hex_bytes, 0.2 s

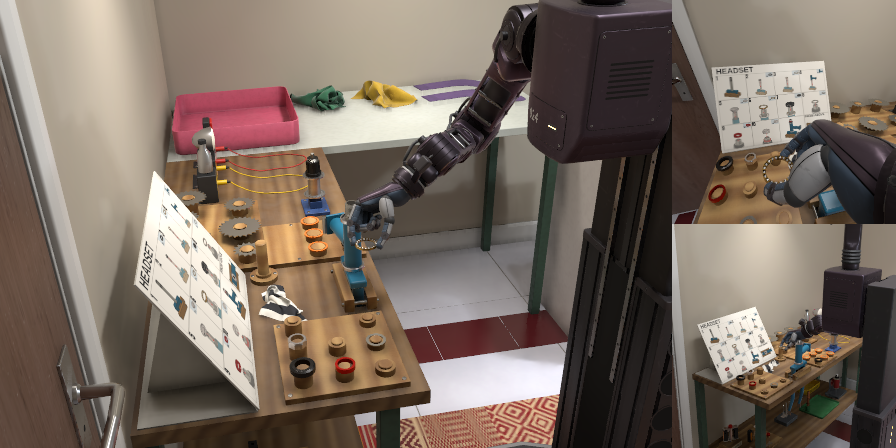R 33 569 1029, -22 74 -63, -94 0 33, 22, tips 13 15 104, 13 63 105, 5 37 58, -8 35 51, -18 34 46. Base. Camera 1557, -2 46 89, 100 4 0

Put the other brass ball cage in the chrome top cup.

7628F95F88EA8026F0E99800800800800800800800800800800800800800800800800800800
